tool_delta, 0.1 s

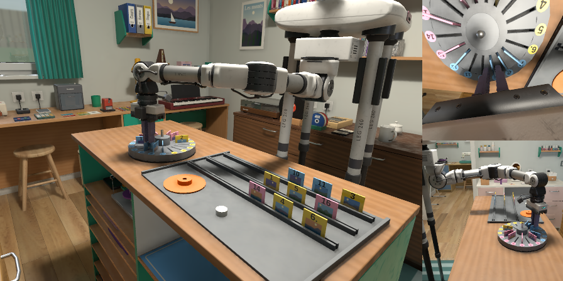R -209 267 892, -1 100 0, 87 0 -49, 14. Base. Camera 336, 1 29 96, 100 -2 0

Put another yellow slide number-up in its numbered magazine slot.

R499520472500500497500 B500500500
